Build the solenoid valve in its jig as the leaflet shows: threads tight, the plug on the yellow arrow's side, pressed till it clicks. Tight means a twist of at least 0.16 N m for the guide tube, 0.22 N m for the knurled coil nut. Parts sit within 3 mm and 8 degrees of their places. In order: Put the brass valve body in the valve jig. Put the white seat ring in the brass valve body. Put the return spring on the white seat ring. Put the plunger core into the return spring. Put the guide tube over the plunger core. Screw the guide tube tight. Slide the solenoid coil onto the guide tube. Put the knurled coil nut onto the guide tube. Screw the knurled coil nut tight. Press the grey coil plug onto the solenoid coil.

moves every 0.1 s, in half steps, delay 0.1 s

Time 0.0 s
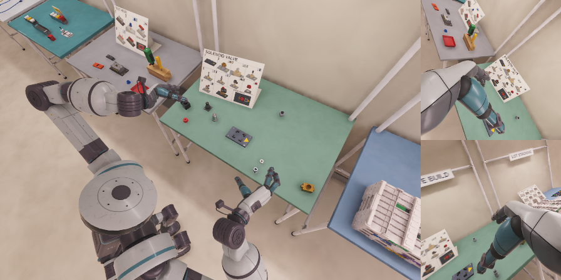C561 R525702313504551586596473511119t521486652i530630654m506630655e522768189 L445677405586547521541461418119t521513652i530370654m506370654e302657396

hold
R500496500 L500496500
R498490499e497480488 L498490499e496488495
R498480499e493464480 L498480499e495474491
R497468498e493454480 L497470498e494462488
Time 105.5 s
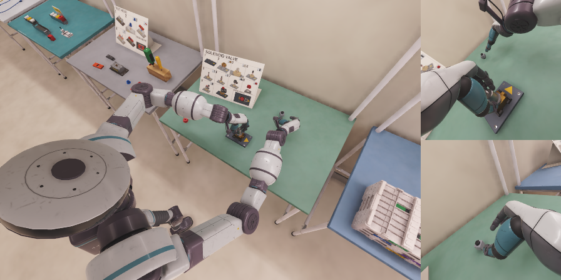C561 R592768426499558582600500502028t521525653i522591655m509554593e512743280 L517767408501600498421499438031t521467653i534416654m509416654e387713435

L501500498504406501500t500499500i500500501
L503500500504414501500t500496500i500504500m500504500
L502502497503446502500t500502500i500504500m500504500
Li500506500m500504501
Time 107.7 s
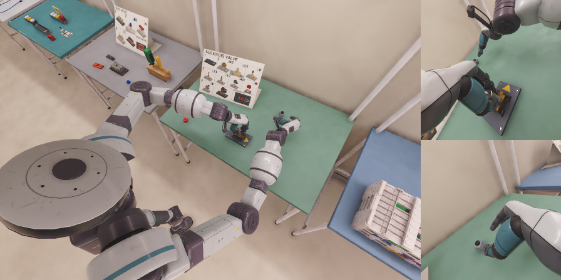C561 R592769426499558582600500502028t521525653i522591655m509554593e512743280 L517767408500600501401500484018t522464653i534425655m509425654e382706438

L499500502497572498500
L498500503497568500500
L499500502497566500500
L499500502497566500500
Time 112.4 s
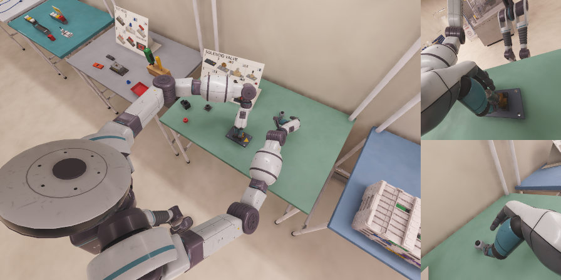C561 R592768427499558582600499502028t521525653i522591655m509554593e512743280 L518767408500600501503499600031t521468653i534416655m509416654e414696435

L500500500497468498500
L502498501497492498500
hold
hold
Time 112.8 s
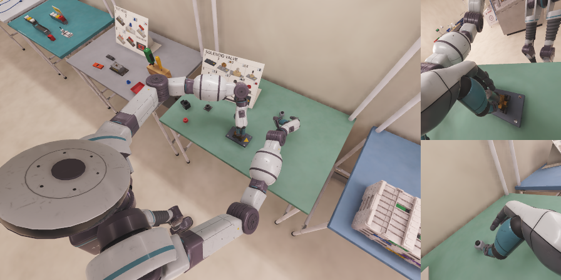C561 R592769426499558582600500502028t521525653i522591655m509554593e512743280 L518766408500600500489500599031t521468653i534416655m509416654e409697437

L498500499
hold
L498500499
L498502499
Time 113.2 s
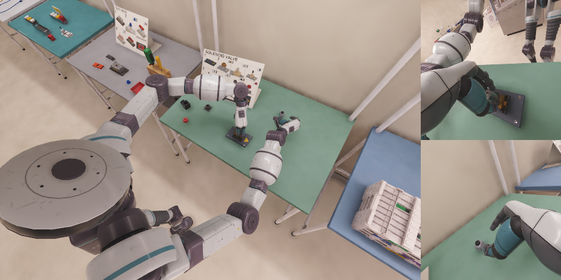C561 R592768426499558582600500502028t521525653i522591655m509554593e512743280 L517766408501600500489500599031t521468653i534416655m509416654e409697437

hold
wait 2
Lt500497500i500503500m500502500
Lt500495500i500506500m500505500
Lt500495500i500506500
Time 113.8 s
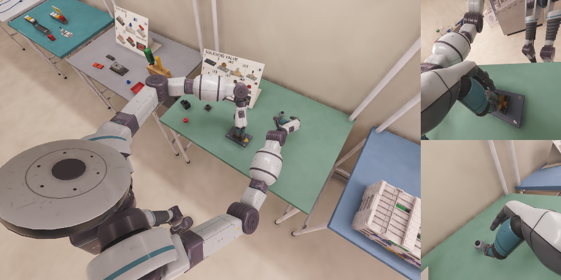C561 R592768426499558582600500502028t521525653i522591655m509554593e512743280 L517767408501600500489500599027t521466653i534419655m509418654e409697437

Lt500495500i500507500m500505500
Lt500500499i500507500m500505500
Lt500501500i500504500m500501500
Lt501487497i499506498m500505498
Lt503475493i498510496m499509496
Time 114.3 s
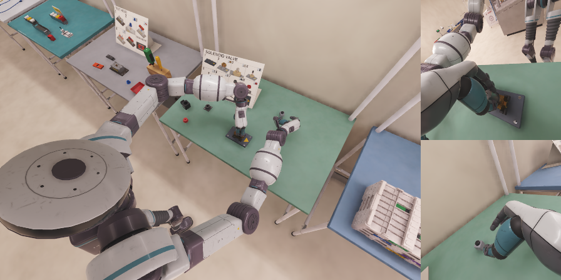C561 R592768426499558582600500502028t521525653i522591655m509554593e512743280 L517767408501600500489500599020t521464653i534425655m509422655e409697437

L500500503500502500500t503472491i498512495m499511495
L500500500500512500500t502478493i498510496m499509496
L500500500500522500500t502478493i498512496m500511496
L501502498500528500500e528494494
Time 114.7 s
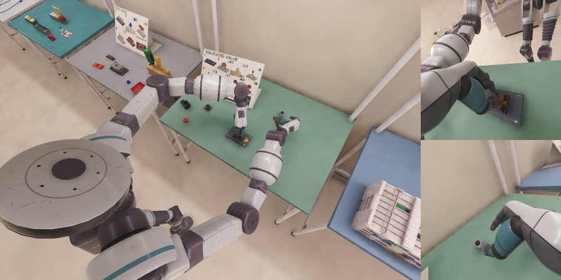C561 R592768426499558582600500502028t521525653i522591655m509554593e512743280 L517767408501600499498501600017t522461653i534425655m508423654e411698436

L501502498502528501500t502477493i498513496m500511496
L500502500502528501500t501475491i497514495
L500502500502528501500t501472490i497515495m499512495
L499502502500528500500t501470489i497516494m499513494
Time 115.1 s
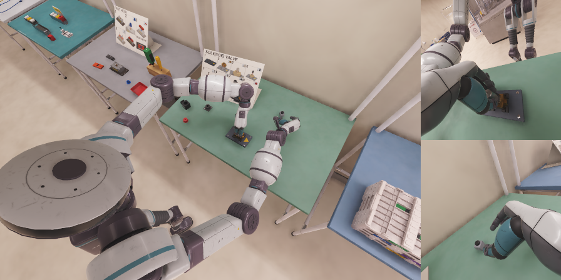C561 R592768426499558582600500501028t521525653i522591655m509554593e512743280 L517767408501600500518500598016t523461653i534425655m509424654e417697434

L500502500500528500500
L500502500502530501500
L498502499502528501500t499471489
L498502499502520501500
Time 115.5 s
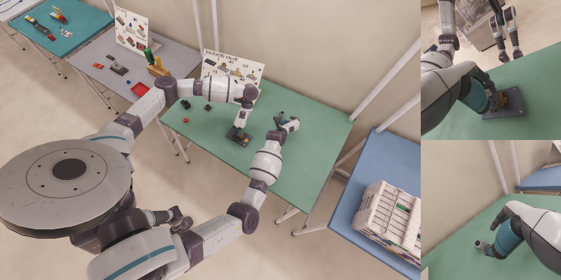C561 R592769426499558582600500502028t521525653i522591655m509554593e512743280 L518767408501600499538500593015t525461653i535425655m508424654e423697432

L498500499502514501500
L497500500502510501500
L497502500500510500500t497471489e510492497
L498502499500510500500
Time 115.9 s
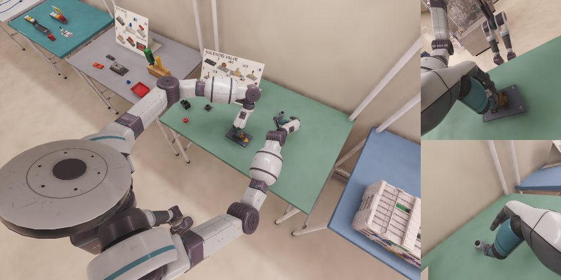C561 R592769426499558582600500501028t521525653i522591655m509554593e512743280 L518767408501600500545500589015t525460653i535425655m508424654e425696431

L498502499500510500500
L498502499502510501500
L497502500502512501500t496471489
L497502500500512500500
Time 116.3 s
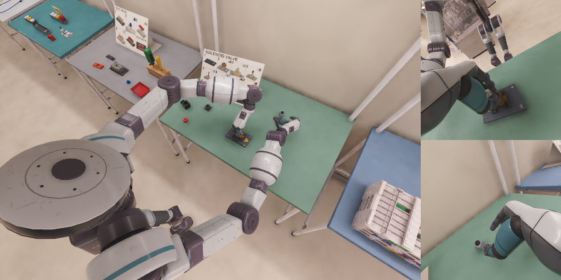C561 R592769426499558582600500502028t521525653i522591655m509554593e512743280 L518767408501600500552500586015t525460653i535425655m508424654e427696431

L497502500500510500500
L500500500500496500500t494471489m501512495
hold
hold
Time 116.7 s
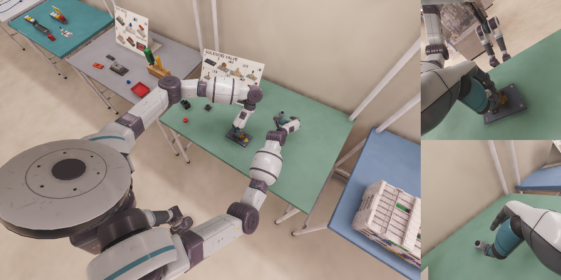C561 R592769426499558582600500502028t521525653i522591655m509554593e512743280 L518767408501600499551500586015t525460653i535425655m508424654e426696431

R500500500
hold
Lt496484495i498509497m500507497
Lt500498500i500501500m500501500
Lt500501500i500499500m500499500
hold
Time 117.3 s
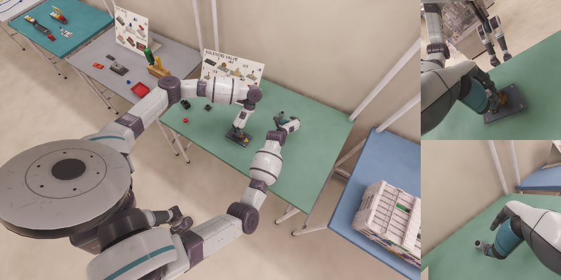C561 R592768426499558582600500502028t521525653i522591655m509554593e512743280 L518767408501600499551500586017t525462653i535425655m508424654e426696431

Lt499500500i500499500m500499500
Lt499500500i500499500m500499500
Lt499504500i500495500m500495500
Lt498508499i500489499m501490499
Lt497508499i499490499m501490499
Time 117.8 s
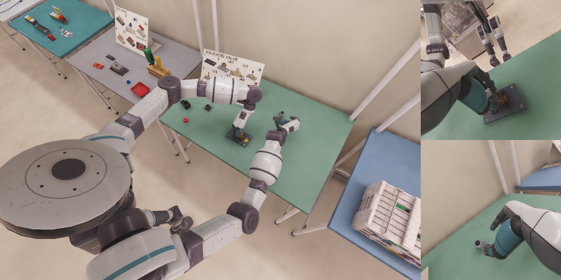C561 R592769426499558582600500502028t521525653i522591655m509554593e512743280 L518767408501600500552500586027t525466653i535419655m508418654e427696431

Lt497504500i499495500m501496500
hold
Lm500502501
Li499501500
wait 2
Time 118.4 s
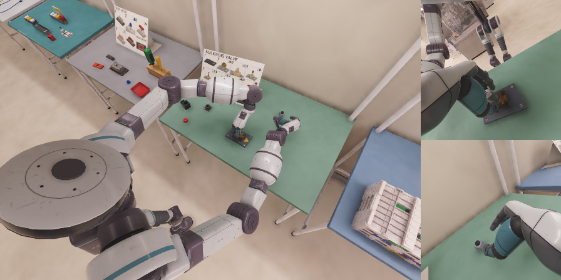C561 R592768426499558582600500502028t521525653i522591655m509554593e512743280 L518767408501600500552500586036t522470653i533414655m509414654e427696431

hold
hold
hold
L502500501
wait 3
R498498483500502500500 L500484500t500503500i500497500m500497500
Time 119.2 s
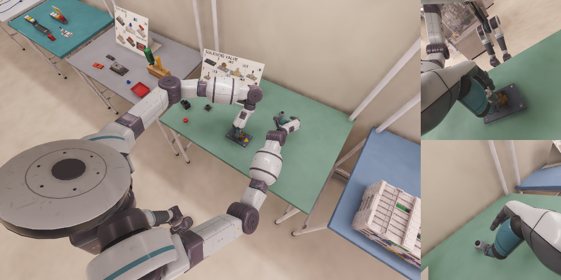C561 R592769426499558582600500502028t521525653i522591655m509554593e512743280 L518767408501600500552500586036t522470653i533414655m509414654e427696431

R497496465500504500500 L500466500t500506500i500493500m500493500
R494494440500508500500 L500448500t500509500i500490500m500490500
R489490419500512500500 L496440499500498500500t500511500i500489500m500489500e493472510
R490490399497514500500e489546413 L475442516502486501500t500510500i500491500m500491500e466470522
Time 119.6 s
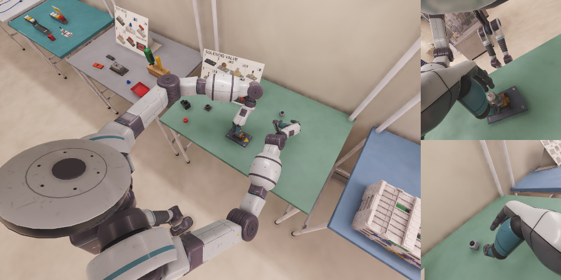C561 R591767414504558581600500495028t521525653i522591655m509554593e510750269 L518757409502600500551499586053t522479653i533405655m509404655e426692432

R489486390497516500500e489544406 L453454535502470504500e436476531
R485490385497516500500e485542405 L442474546501454506500e414488532
R484488387499516502500e480538409 L443486547499444504500e404492530
R490486386499516502500e480530411 L441492548499436504500e395492528
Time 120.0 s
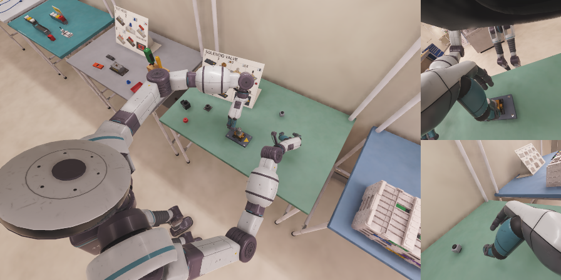C561 R589764390514559579599500483028t521525653i522591655m509554593e507759249 L507750417498600501523499597065t521485653i533399655m509399655e409688439

R488490385497516500500e479526413 L438496548498434506500e388492525
R489488383497516500500e479522413 L431498553498434506500e381490520
R488488385497516500500e478518414 L426500559498434506500e376486513
R490488386497516500500e476514416 L420502565496432505500e371480507
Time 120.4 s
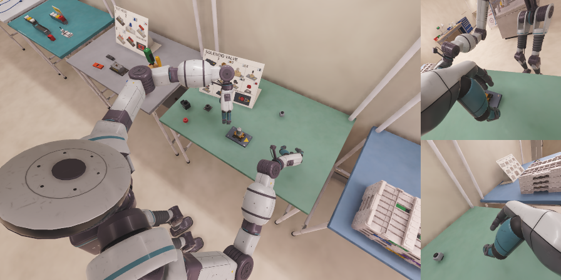C561 R586761365523560576596499472028t521525653i522591655m509554593e502764230 L492750428493600499474499597065t521485653i533399655m509399655e384685443

R488488385499516502500e475512418 L415504568496432505500
R488488385499516502500e475508418 L411502570496434505500
R488488385497516500500e475504418 L411502570495434504500
R490488386497518500500e474498419 L411502570496434502500
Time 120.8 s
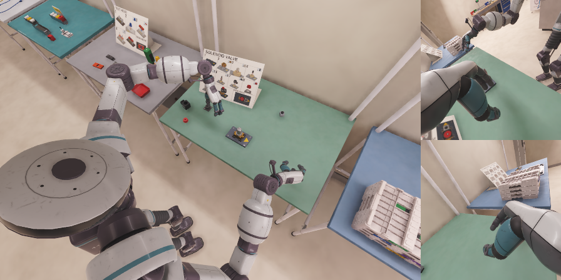C561 R584759340532561573592499460028t521525653i522591655m509554593e497766212 L474750442491599492431500572065t521485653i533399655m509399655e357680442

R491490384497518500500e473496421 L411504570496434502500
R491488384497516500500e471494420 L411504570496434502500
R488490385498516503500e469490418 L410504567493434502500
R488488385498518503500e471486420 L413502567494434501500
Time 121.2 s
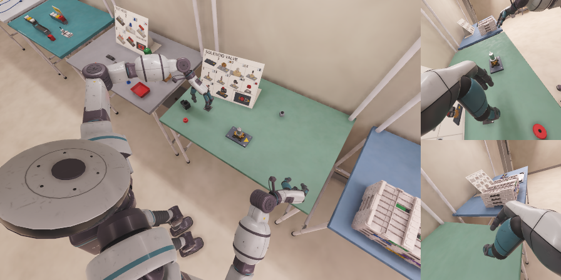C561 R582756315540562568586499450028t521525653i522591655m509554593e490765195 L455751457495599484405500531066t521485653i533399655m509399655e334672435

R491488384497518500500e468482420 L416504564494434501500
R491492384497518500500e467480419 L422506559496434499500
R491488384499518502500e465474420 L428506553496434499500
R489490383498518503500e463472421 L435510546496434499500
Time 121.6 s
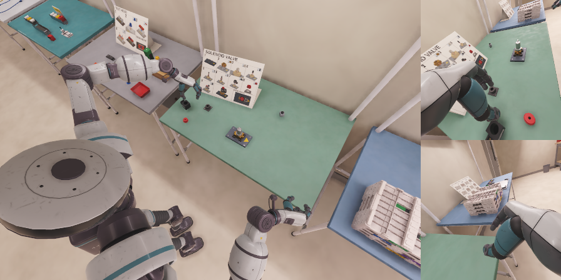C561 R580753290548563562579500439028t521525653i522591655m509554593e483760177 L439752469504598479402500482066t521485653i533399655m509399655e317664427

R490488386496516502500e463468424 L441510543495436496500
R491490394496516502500e464468429 L443518542497446498500
R492492408499514502500e466470439 L444524540498458499500
R497494432499512502500e473478456 L459530527498470499500
